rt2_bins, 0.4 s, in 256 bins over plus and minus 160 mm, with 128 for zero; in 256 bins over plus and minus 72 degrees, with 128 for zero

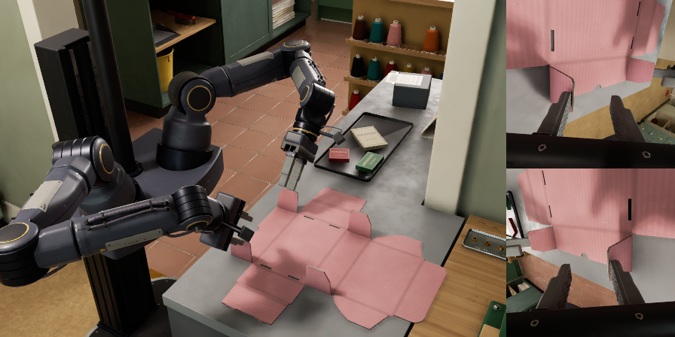R 422 -103 87, 0 69 -72, 0 -72 -69, 45. L 421 101 86, 0 -68 -73, 0 -73 68, 46. Base. Camera 1002 -901 888, -47 69 -55, 84 54 -4

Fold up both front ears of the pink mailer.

0 128 151 108 125 128 128 151 128 105 107 131 128 128 150 128 128 128
